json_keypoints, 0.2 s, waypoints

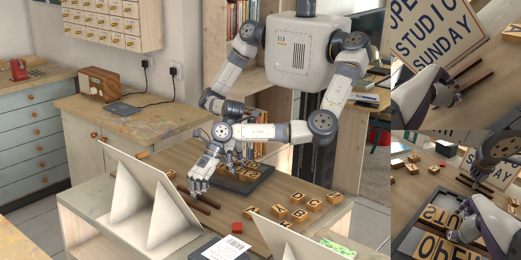R 455 11 47, -6 33 -94, 98 17 0, 26, tips 16 19 124, 15 75 125, 6 45 62, -10 42 56, -22 42 51. L 656 8 28, 0 0 -100, -100 0 0, 1, tips 15 -35 125, 16 -60 127, 6 -44 75, -10 -40 66, -21 -39 60. Base. Camera 1596 930 825, -65 -65 -39, -70 72 -2
{"right": {"points": [462.3, -29.4, 159.7, 432.6, 6.6, 46.7, 478.1, 14.6, 46.7], "thumb": [15.7, 18.7, 124.2], "index": [14.6, 75.1, 125.3], "middle": [6.5, 44.8, 62.5], "ring": [-9.8, 42.4, 56.3], "little": [-21.7, 41.5, 51.0]}, "left": {"points": [656.0, 8.0, 148.3, 645.8, 8.3, 28.2, 667.0, 8.3, 28.3], "thumb": [15.3, -35.5, 125.0], "index": [16.1, -59.7, 126.5], "middle": [6.4, -43.6, 74.8], "ring": [-9.7, -40.3, 66.4], "little": [-21.4, -39.2, 60.0]}, "base": [0.0, 0.0, 0.000]}

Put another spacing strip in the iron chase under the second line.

{"right": {"points": [462.2, -30.4, 163.6, 430.2, 5.2, 50.7, 480.4, 14.0, 50.7], "thumb": [15.7, 14.7, 124.2], "index": [15.6, 78.1, 125.3], "middle": [6.5, 44.9, 62.4], "ring": [-9.9, 41.2, 56.2], "little": [-21.0, 40.7, 51.6]}, "left": {"points": [656.1, 8.0, 149.3, 646.4, 8.3, 29.3, 666.4, 8.3, 29.3], "thumb": [15.3, -42.5, 122.0], "index": [16.1, -52.7, 123.5], "middle": [6.4, -43.6, 73.8], "ring": [-9.7, -40.3, 65.4], "little": [-21.4, -39.2, 59.0]}}
